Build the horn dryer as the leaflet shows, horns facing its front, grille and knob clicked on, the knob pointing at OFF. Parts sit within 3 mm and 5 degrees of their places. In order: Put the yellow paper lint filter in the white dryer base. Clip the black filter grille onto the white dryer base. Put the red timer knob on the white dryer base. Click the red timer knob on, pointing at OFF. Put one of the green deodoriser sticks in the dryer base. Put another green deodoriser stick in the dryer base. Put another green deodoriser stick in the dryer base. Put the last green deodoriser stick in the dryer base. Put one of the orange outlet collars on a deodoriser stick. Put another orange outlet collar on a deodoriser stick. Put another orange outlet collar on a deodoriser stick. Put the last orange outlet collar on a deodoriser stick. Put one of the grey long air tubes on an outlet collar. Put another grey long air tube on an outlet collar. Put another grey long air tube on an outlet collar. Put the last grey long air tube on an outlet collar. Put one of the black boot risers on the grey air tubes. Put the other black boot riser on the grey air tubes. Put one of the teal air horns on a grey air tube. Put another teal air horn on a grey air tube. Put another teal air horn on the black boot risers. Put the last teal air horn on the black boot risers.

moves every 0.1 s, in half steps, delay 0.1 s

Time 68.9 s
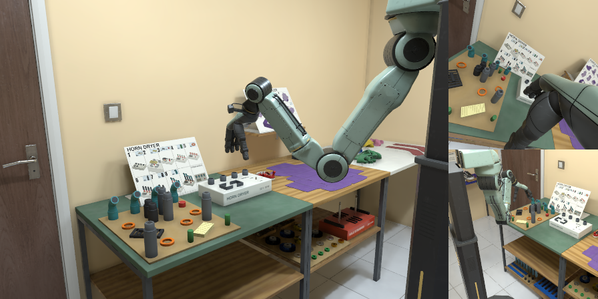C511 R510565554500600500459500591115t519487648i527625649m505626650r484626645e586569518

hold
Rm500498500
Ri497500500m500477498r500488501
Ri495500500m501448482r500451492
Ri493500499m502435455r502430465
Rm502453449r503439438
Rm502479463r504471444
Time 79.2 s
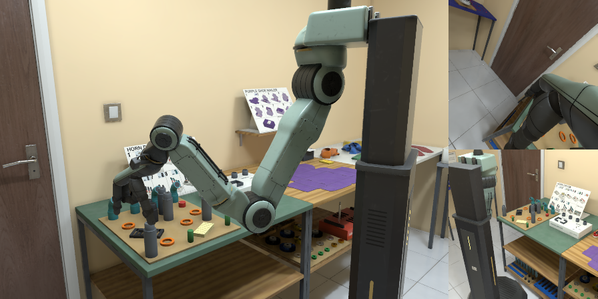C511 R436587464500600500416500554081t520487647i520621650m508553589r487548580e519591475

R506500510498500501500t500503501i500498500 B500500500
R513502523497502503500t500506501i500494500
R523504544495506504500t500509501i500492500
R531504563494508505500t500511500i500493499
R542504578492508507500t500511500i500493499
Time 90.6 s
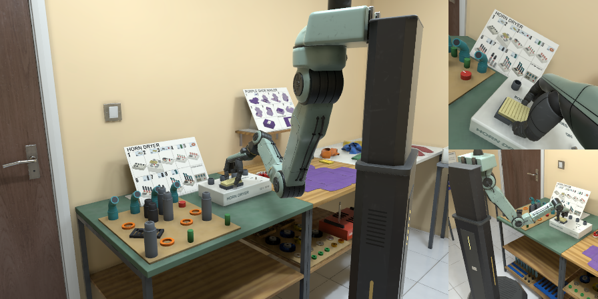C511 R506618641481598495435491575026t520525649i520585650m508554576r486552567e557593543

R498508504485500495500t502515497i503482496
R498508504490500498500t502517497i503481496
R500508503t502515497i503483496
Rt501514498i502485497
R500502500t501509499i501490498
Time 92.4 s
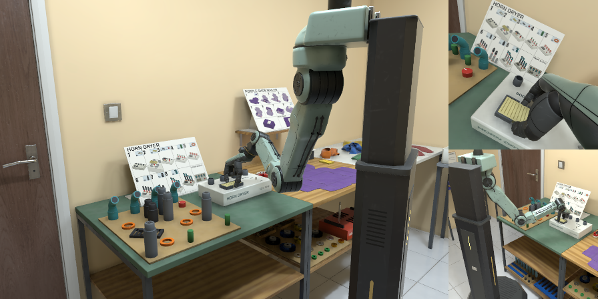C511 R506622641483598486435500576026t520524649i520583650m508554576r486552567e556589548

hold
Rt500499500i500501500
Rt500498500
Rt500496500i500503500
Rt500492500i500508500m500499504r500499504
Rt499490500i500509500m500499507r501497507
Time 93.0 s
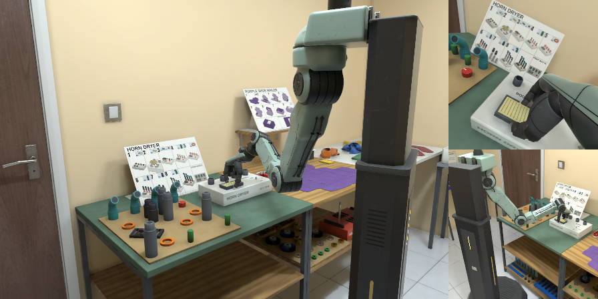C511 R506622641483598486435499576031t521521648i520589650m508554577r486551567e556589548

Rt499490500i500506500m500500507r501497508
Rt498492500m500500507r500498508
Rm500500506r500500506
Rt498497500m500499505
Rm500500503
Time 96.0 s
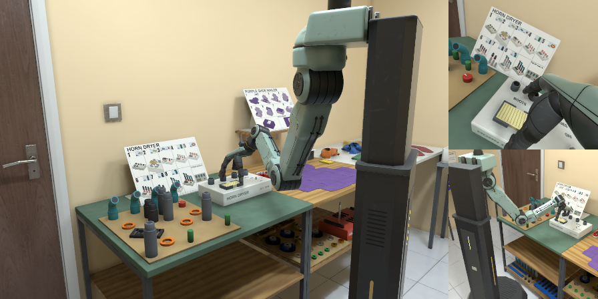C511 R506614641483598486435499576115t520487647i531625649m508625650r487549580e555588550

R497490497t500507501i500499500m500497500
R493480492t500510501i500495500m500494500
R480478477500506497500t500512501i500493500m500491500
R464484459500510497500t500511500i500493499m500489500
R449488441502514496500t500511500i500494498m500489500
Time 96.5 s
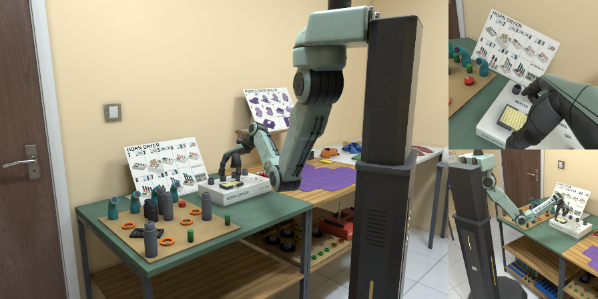C511 R502610637484598488438500579096t520500649i530615651m508616649r487549580e553590547

R438490427500518494500t500511500i501494499m500489500
R432490419500518494500t500511500i501492500m500489500
R429492419500518494500t500511500i500490500m500489500
R430492420500518494500t500511500i500489500m500489500
R430490420502518496500t500510500i500489500m500489500
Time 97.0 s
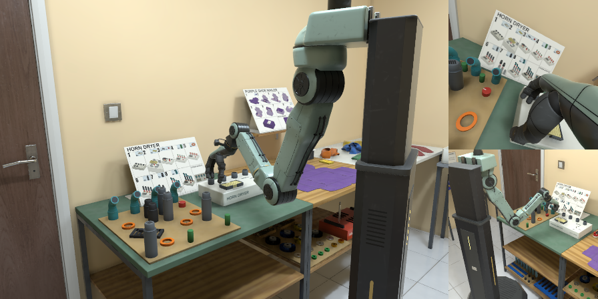C511 R483608615487599492454501589064t520517649i531601650m508599650r487549580e546596531

R430490420502518496500t500509500i500489500m500489500
R430492420500518494500t500508500i500489500m500489500
R429492419500518494500t500508500i500489500m501489500
R429490419500518494500t500509500i500489500m501490500
R430490420500518494500t500507500i500493500m500496500
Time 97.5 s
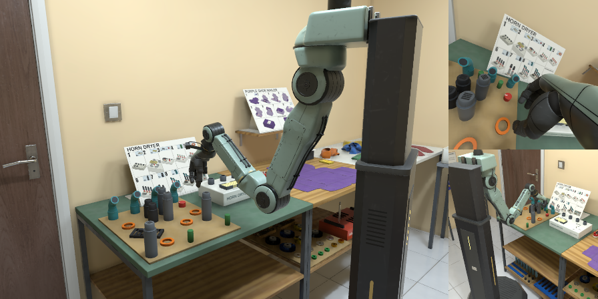C511 R464605592490599496471501596034t520530649i531584650m508581650r487549580e536597521

R430490420500518494500t500503500i500495500m500496500
R429492419499518496500t500499500i500499500m500499500
R429490419499518496500t500504499i500497499m500496499r500500499
R430490420500518494500t500501500i500498500m500499500r500500501
R430490420500518494500t500503500i500498500m500499500r500500499
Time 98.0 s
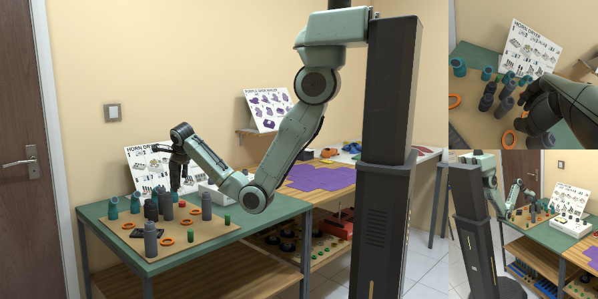C511 R444602570495600498489501599024t520535648i531578649m508577649r487549579e521593514

R430490420500518494500t501509498i499495499m500496499r500500497
R431492422500518494500t500501500i500499500m500499500r500499500
R437504428500518494500t499498500i500501500m500501500r500500501
R445520437500518494500t499495501m500503501
R460546455
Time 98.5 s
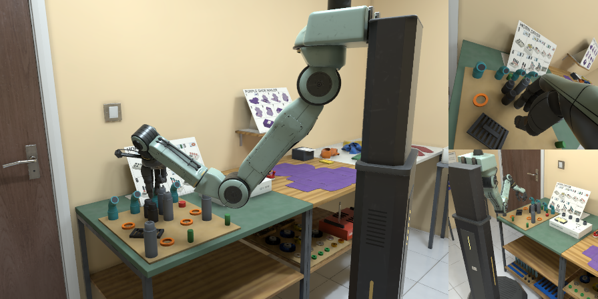C511 R427603549500600500508500600022t520536648i531577650m508577649r487548579e505584505

R476568473500502500500
R491582489
R497584497
R500570500
R500550500
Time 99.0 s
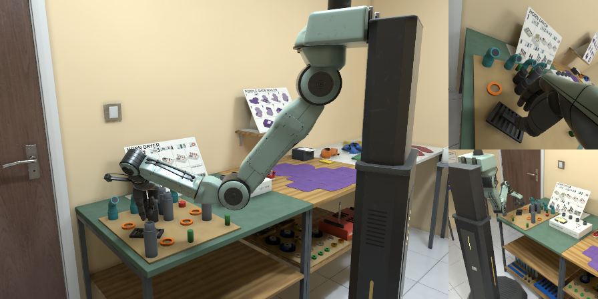C511 R423622545501600500509500600024t519535648i531578650m508577650r487548580e507585503

R501532502
R503520500
R500510500
hold
R500500500
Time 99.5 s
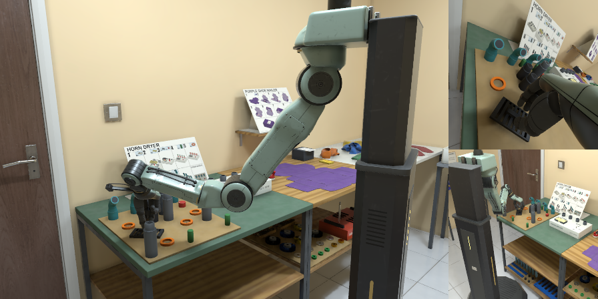C511 R423629546500600500509500600024t519535648i531578650m508577650r487548580e509587503

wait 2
R503504500
R503510500
R502518499
R502524499498500501500
R502522499
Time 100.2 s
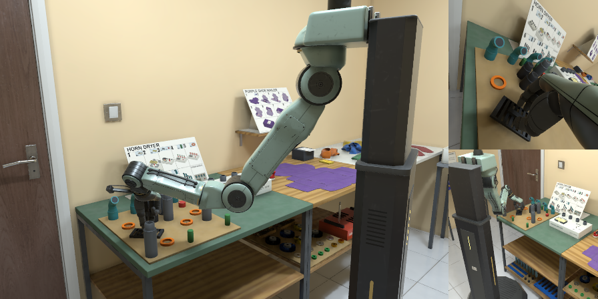C511 R424631545500600500509500600024t519535648i531578650m508577650r487548580e509587503

R501514502t500502500i500499500m500498500
R500508500t500505500i500496500m500495500
hold
R501506502t500505500i500496500m500495500
R501508502t500506500i500496500m500495500
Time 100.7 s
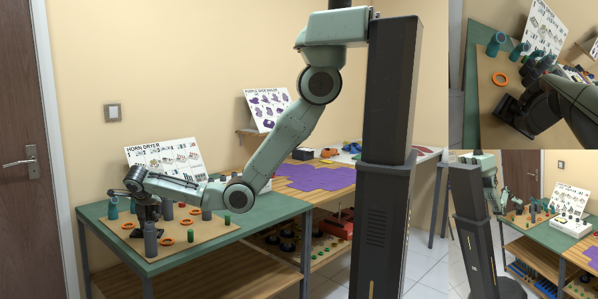C511 R424634545499600499509501600018t519537649i531574650m508573650r487548580e510588503

Ri500496500m500495500
Rt501507499i500496500m500500499
Rt500509499i500501500m500501499
Rt500509499i500501500
hold
Rt501509499
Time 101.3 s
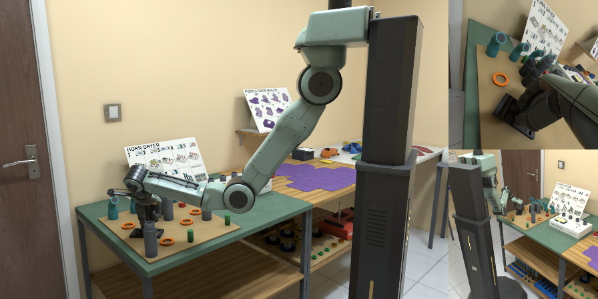C511 R424634545499600499509501600013t519541650i531573650m509573650r487548580e510588503

R503508503t501509499
R501498502t501508497i499497499m499497499
R501488502t502519493i498491497m499492497r500500497
R500474503t503528488i498485495m499486494r500500496
R500462500t504531486i498483494m499485493
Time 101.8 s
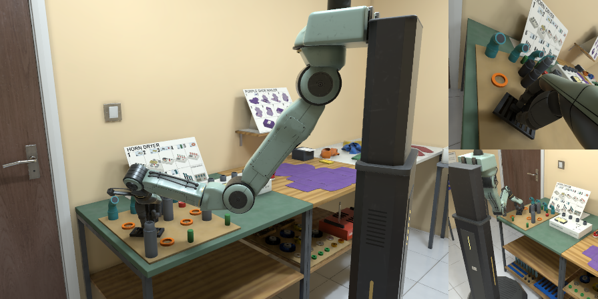C511 R424631546499600499509501600006t519546649i530572650m508572650r487549577e510588503

R500444500r500500497
R500424500m499485493r500500497
R505412506r500500497
R515410517r500501497
R530424535500494497500r500501497
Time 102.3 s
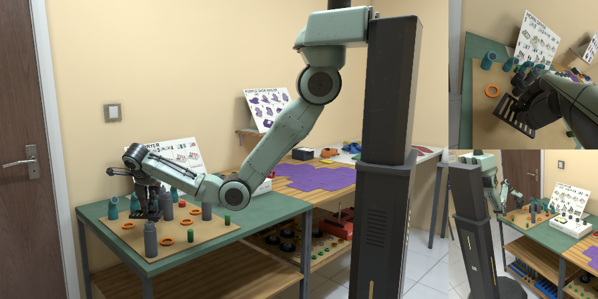C511 R425613546499600500509500600006t519547649i531571650m508572650r487549573e507586503

R543444552500486497500
R557464567499482498500r500501497
R566478575500482500500
R569484578500482500500
R567484577500482500500r500501498
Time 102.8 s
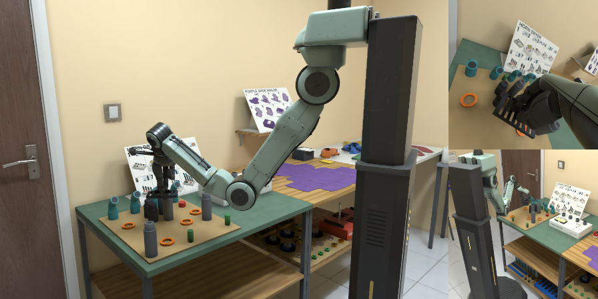C511 R439601563500600499494501600006t519547649i531571650m509572650r487550569e513589510

R567482577502482499500
R567482579502482499500
R567484579500482500500
R567484577500482500500
R567482577503482500500
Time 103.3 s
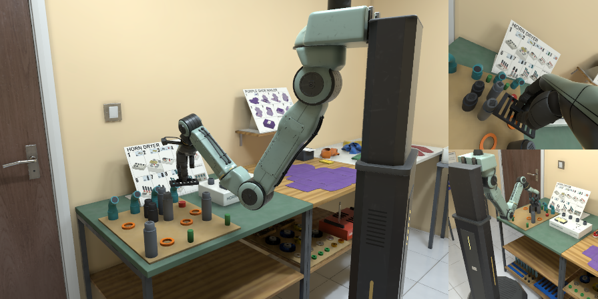C511 R460596587500600499474501597006t519547649i531571650m509572650r487551567e527593522

R569482578503484500500
R567484577500484500500
R566482578500482500500
R567482579502482499500
R569484578502482499500
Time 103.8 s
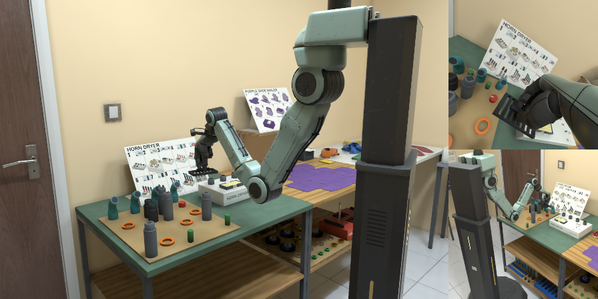C511 R477591607500600500459500591006t519547649i531571650m509572650r487551567e533592532

R567482577501482502500
R567482577501482502500
R569482578500482500500
R567486577500482500500
R559498568500484500500
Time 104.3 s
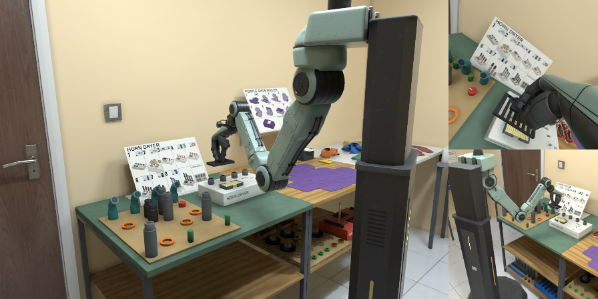C511 R496587629500600500443500582006t519547649i531571650m509572650r487551567e542587547

R550516557500484500500t505529487
R534544539
R521568524503498500500
R508582509
R503584500
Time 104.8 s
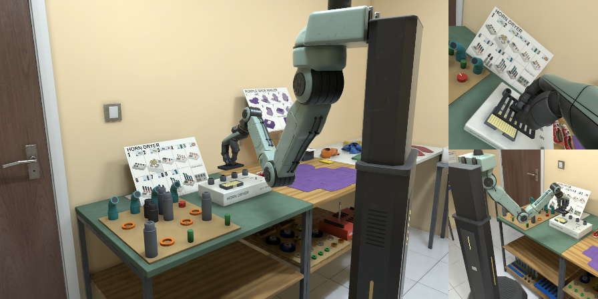C511 R506598641500600500436501577006t519547649i531571650m509572650r487551567e550585553

R500568497
R499548498
R499532498
R500522497
hold
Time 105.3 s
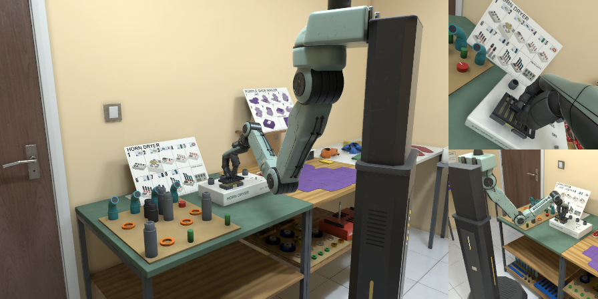C511 R506612641500600500436500577006t519547649i531571650m509572650r487551567e552590546

R500502500
hold
hold
R498502507485500498500
R498502513473502494500
R498504513480502496500
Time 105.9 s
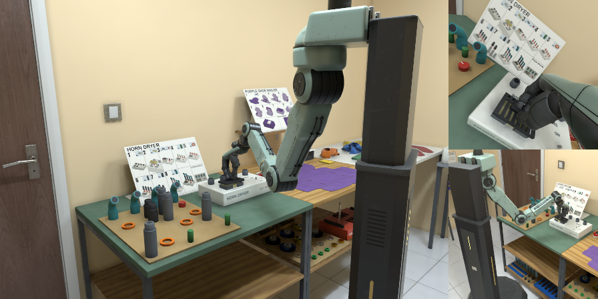C511 R506613642502599490437509577006t519547649i531571650m509572650r487551567e550586551

R498510504
R498506494
R495500491502500499500
R492502494506500495500t505529488i496484494m498484492
R493506495508500491500
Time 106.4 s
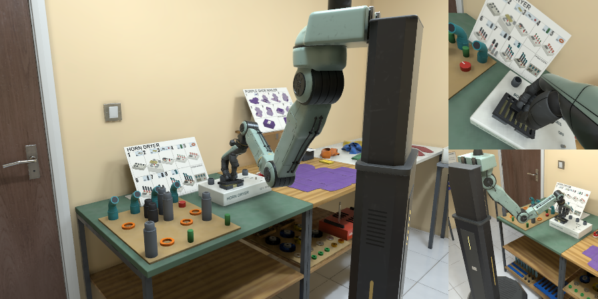C511 R505615642505599488437512577006t519547649i531571650m508572649r487551567e549586552

R499506493
R503502492504498499500
R508504491509500508500
R508506491516500515500
R506510495512500511500
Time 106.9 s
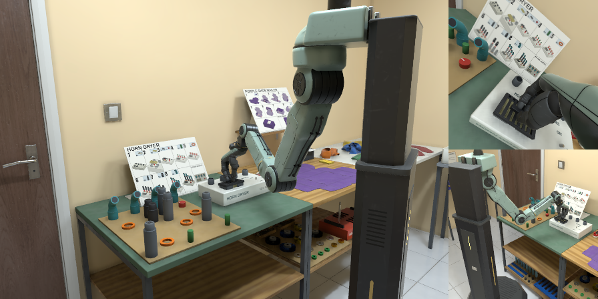C511 R506616640502600498437503577006t518546649i530571650m507571649r487551567e551590545

R504514499
R501508502
hold
hold
R500510500
R500514500
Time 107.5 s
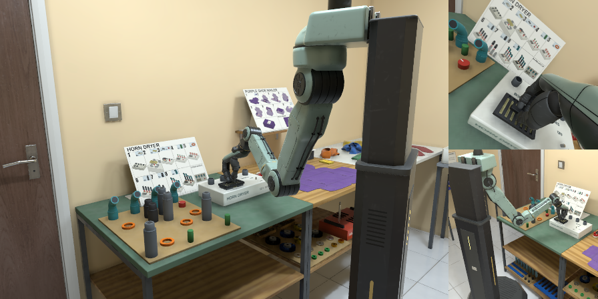C511 R506617640500600500436500577006t518546649i530571650m507571649r487551567e552591544

R501518502
R501524502
R501528502
R500532500t505532486i499485495m500487494
R501532502
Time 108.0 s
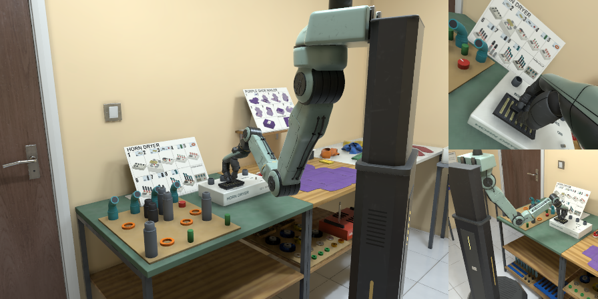C511 R506617640500600500437499577006t519546649i530571650m507571649r487551567e552591544

R501530502
R500524500
R500516500
R500506500
R500500500
R500496500
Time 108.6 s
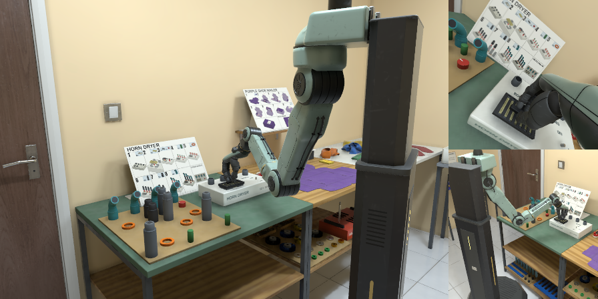C511 R506617640500600500437500578006t519546649i531571650m507571649r487551567e552592544

R500492500
hold
hold
Rt502516494i498492497m500493497
R500492500t499500500i499500500m500499500
Rt500499500i500501500m500501500
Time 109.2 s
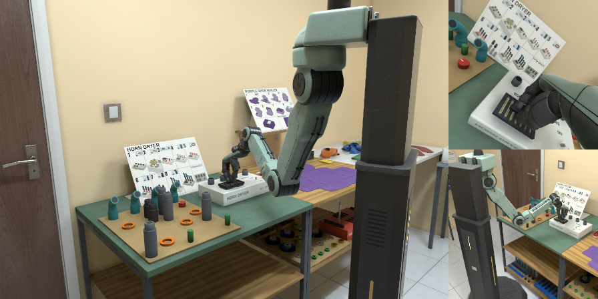C511 R506617640500600499437501577007t519545649i531571650m508572650r487551567e552591544

hold
Rt500500499i501501500m500501500
Ri500502500m500502500
Rt500495500i500505500m500505500r500500501
Rt500492500m500505500r500498506
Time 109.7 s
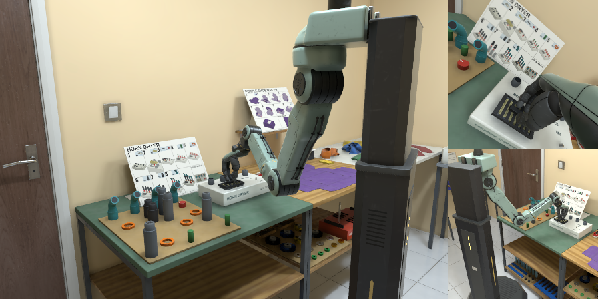C511 R506616640500600499437501577012t519543649i531574650m508574650r487551567e552591544

Rt501493500i500502500r500499507
Rm501500500r500499508
R500500500i499499500r500499506
Rm500498500r500499505
hold
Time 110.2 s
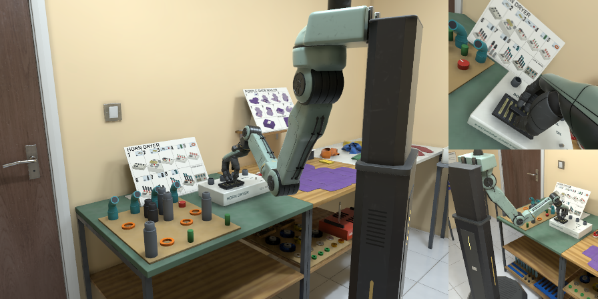C511 R506616640500600499437501577021t519536648i531576650m508577650r487549578e552591544

Rm500499500r500500502
hold
R500494500i500501500m500501500
R499484498
R490478495500504500500t500496500i500504500m500504500
R477480489500512503500t500493500i500507500m500507500
